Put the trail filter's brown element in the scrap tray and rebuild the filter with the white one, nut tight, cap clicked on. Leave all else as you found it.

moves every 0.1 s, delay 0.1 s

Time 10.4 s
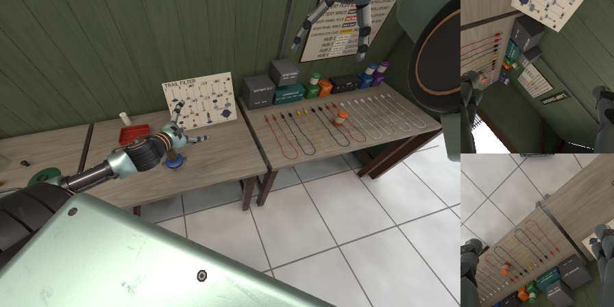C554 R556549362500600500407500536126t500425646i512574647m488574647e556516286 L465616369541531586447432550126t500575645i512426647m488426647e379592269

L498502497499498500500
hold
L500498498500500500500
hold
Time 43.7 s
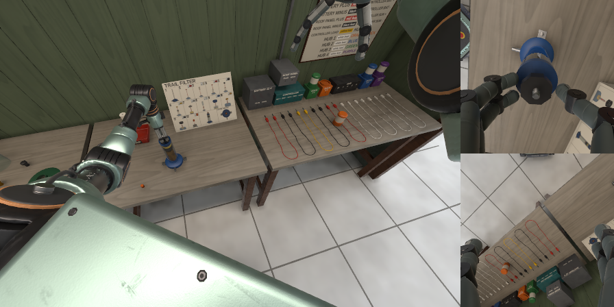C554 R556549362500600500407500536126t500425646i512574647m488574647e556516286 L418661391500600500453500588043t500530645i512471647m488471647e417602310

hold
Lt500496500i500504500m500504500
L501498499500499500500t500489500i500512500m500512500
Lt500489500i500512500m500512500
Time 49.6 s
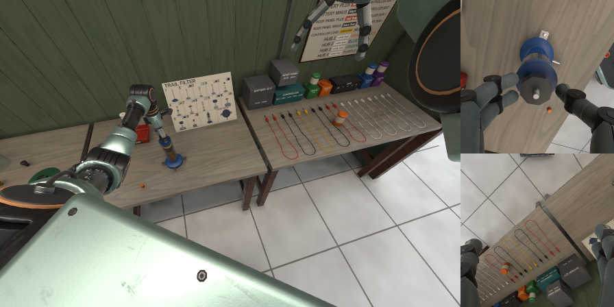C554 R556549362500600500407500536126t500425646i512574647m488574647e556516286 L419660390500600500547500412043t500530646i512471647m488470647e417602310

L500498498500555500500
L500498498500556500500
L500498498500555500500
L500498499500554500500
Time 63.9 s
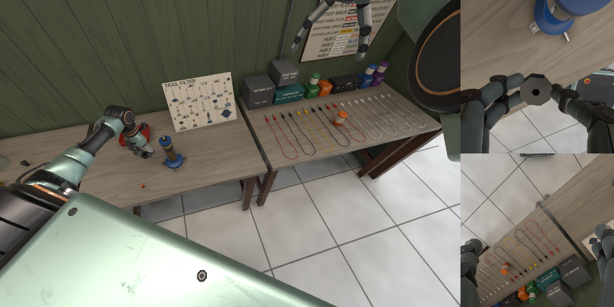C554 R556549362500600500407500536126t500425646i512574647m488574647e557516286 L401668367499600500594501465027t500522644i512477646m488478646e391598289

L492537487500519500500
L495539490500519500500
L497541494500519501500
L499544497501520501500
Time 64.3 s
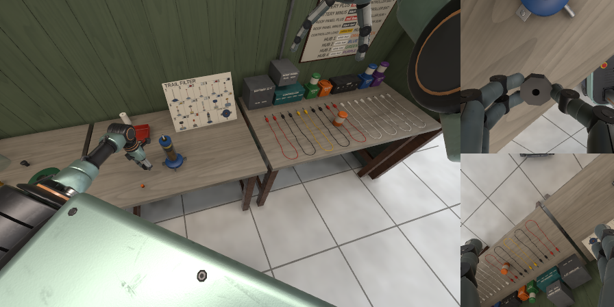C554 R556549362500600500407500536126t500425646i512574647m488574647e557516286 L397685362500600500580500441027t500522644i512477646m488478646e393603285

L501545498501520501500
L501544499501519501500
L500535499500516500500
L500527499500512500500
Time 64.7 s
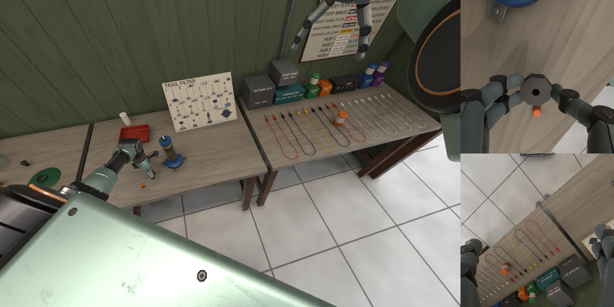C554 R556549362500600500407500536126t500425646i512574647m488574647e557516286 L397704362499600501561501421027t500522644i512477646m488478646e404611288

L500518499501507501500
L501513498
L500505498
hold
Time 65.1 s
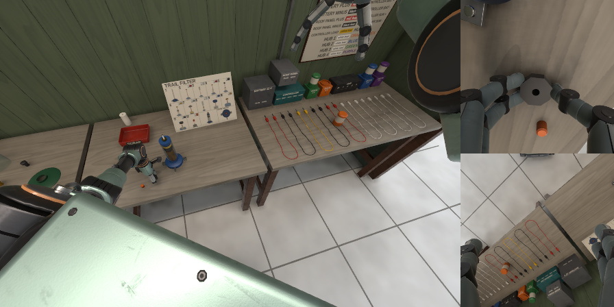C554 R556549362500600500407500536126t500425646i512574647m488574647e556516286 L397712362499600501554501416027t500522644i512477646m488478646e411612293

L500498499
hold
Lt500483494i500515495m500514495
Lt500494499i500505499m500505499
L501498498t500501500i500499500m500499500
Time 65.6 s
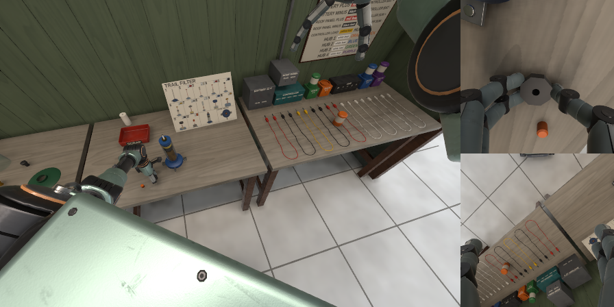C554 R556549362500600500407500536126t500425646i512574647m488574647e556516286 L397712362499600501554502416027t500522644i512477646m488478646e411613293

Lt500502500i500498500m500498500
Lt500503499i500497500m500497500
Lt500503500i500496500m500496500
Lt500503500
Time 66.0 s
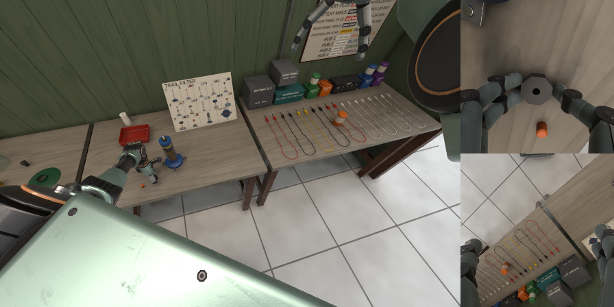C554 R556549362500600500407500536126t500425646i512574647m488574647e556516286 L397712362499600501554502416033t500526645i512474646m488476647e411613293

Lm500496500
Lt500502500
Lt500502501i500499500
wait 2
L500487499t500509500i500492500m500492500
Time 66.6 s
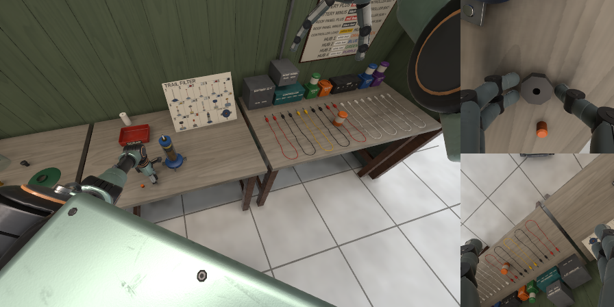C554 R556549362500600500407500536126t500425646i512574647m488574647e556516286 L397712362499600501554502416041t500529645i512471647m488471647e411613293

L500475499500501500500t500515500i500485500m500485500
L500470498501507501500t500514500
L501471497502513502500
L501472497503517502500
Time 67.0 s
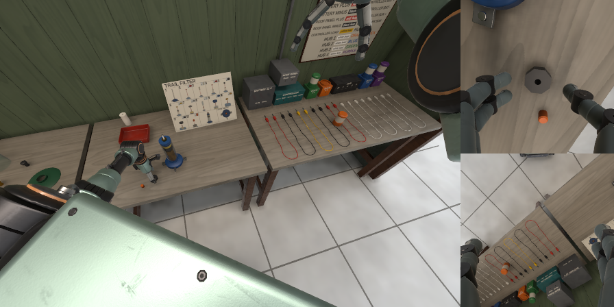C554 R556549362500600500407500536126t500425646i512574647m488574647e556516286 L397704362498600502551503414064t500541646i512460647m488460647e405612288

L501470499503519503500
L501470499503519503500
L501470499503519502500
L501470498503519502500
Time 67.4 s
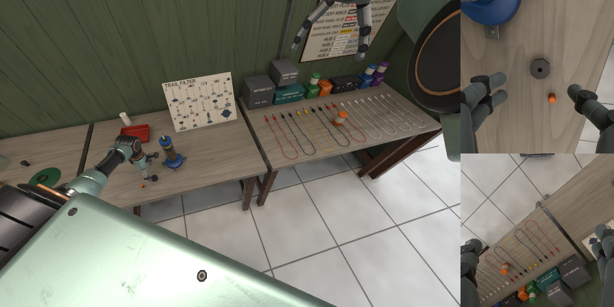C554 R556549362500600500407500536126t500425646i512574647m488574647e557516286 L397692362495600507527508404071t500545646i512457647m488457647e396608282

L500470498503520503500
L500470498503519503500
L501470498504519502500
L503471499503519503500
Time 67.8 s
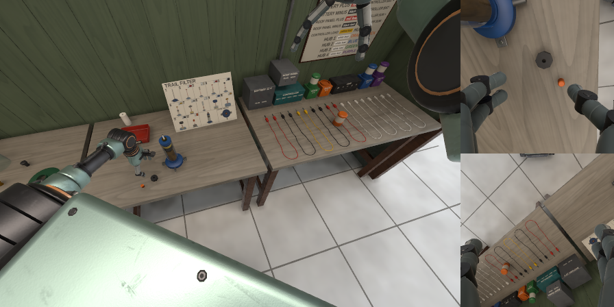C554 R556549362500600500407500536126t500425646i512574647m488574647e557516286 L397680362494599513498513401071t500545646i512457647m488457647e387599279

L504473501503519503500
L506475503503519503500
L509477505503519504500
L512480507503518505500
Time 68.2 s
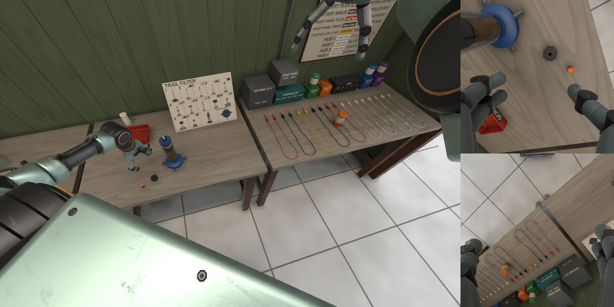C554 R556549362500600500407500536126t500425646i512574647m488574647e557516286 L399669363494598520470517406071t500545646i512457647m488457647e379587279

L514482508503518505500
L517483511503519505500
L519485513503518506500
L522487514503518506500
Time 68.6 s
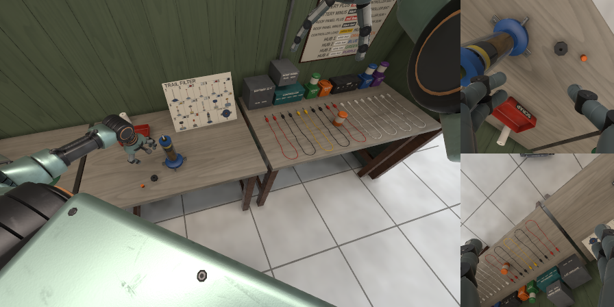C554 R556549362500600500407500536126t500425646i512574647m488574647e557516286 L404662367493596525445518418071t500545646i512457647m488457647e378585281

L522487514503518507500
L521487515503519507500
L521488514503519506500
L519490515503518507500
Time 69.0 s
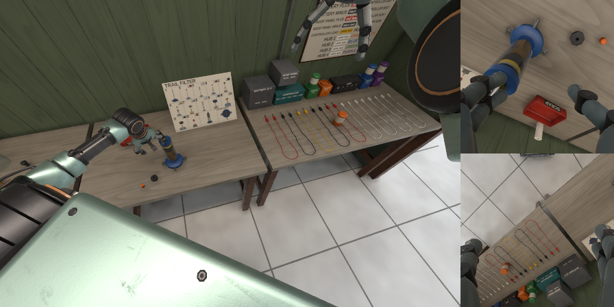C554 R556549362500600500407500536126t500425646i512574647m488574647e557516286 L413657374492595531424514436071t500545646i512457647m488457647e385595283

L516492516503518507500
L510497518503518507500
L505503519503518508500
L500507521503517508500
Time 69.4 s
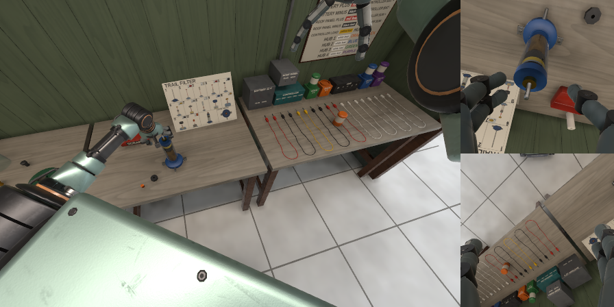C554 R556549362500600500407500536126t500425646i512574647m488574647e556516286 L419655382492593537409508459071t500545646i512457647m488457647e393603286

L497511520502515507500
L497518512502509505500
L499526503
L501528498
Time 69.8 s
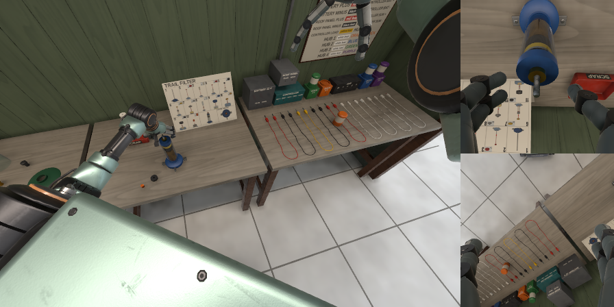C554 R556549362500600500407500536126t500425646i512574647m488574647e556516286 L418660390491591541402500479071t500545646i512457647m488457647e401608289

L501525498
L500519498500500500500
L500513498
L501506499
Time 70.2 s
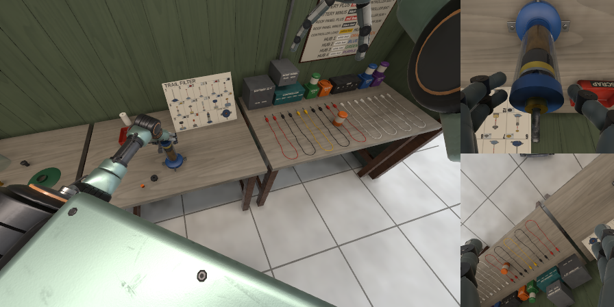C554 R556548362500600500407500536126t500425646i512574647m488574647e556516286 L418671390491591541402500479071t500545646i512457647m488457647e406612288

hold
hold
L500498498
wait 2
Lt500492500i500508500m500508500
